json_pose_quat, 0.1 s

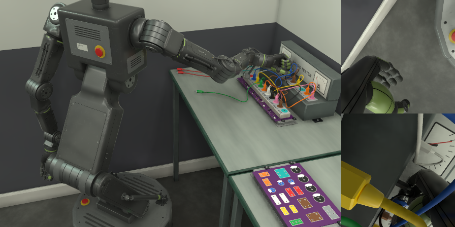R 583 -613 913, -22 -95 -23, 98 -22 -1, 0, tips 15 36 106, 19 56 108, 6 45 62, -10 43 56, -22 42 51. L -162 304 438, -69 -32 -65, -40 -58 71, 36, tips 15 -21 124, 21 -72 126, 4 -73 125, -12 -73 122, -27 -75 109. Base. Camera -963 -862 1668, 72 42 -55, 50 -87 -1
{"right": {"position": [0.583, -0.613, 0.913], "rotation": [0.386, 0.610, 0.491, -0.488], "gripper": 0.000, "thumb": [0.015, 0.036, 0.106], "index": [0.019, 0.056, 0.108], "middle": [0.006, 0.045, 0.062], "ring": [-0.010, 0.043, 0.056], "little": [-0.022, 0.042, 0.051]}, "left": {"position": [-0.162, 0.304, 0.438], "rotation": [0.304, 0.843, -0.340, -0.284], "gripper": 0.036, "thumb": [0.015, -0.021, 0.124], "index": [0.021, -0.072, 0.126], "middle": [0.004, -0.073, 0.125], "ring": [-0.012, -0.073, 0.122], "little": [-0.027, -0.075, 0.109]}, "base": [0.000, 0.000, 0.000]}

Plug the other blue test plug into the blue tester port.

{"right": {"position": [0.582, -0.612, 0.905], "rotation": [0.382, 0.608, 0.493, -0.491], "gripper": 0.001, "thumb": [0.020, 0.053, 0.096], "index": [0.022, 0.038, 0.096], "middle": [0.006, 0.044, 0.063], "little": [-0.021, 0.042, 0.051]}, "left": {"position": [-0.161, 0.304, 0.439], "rotation": [0.304, 0.843, -0.339, -0.285], "gripper": 0.037, "thumb": [0.015, -0.021, 0.125], "little": [-0.027, -0.076, 0.110]}}
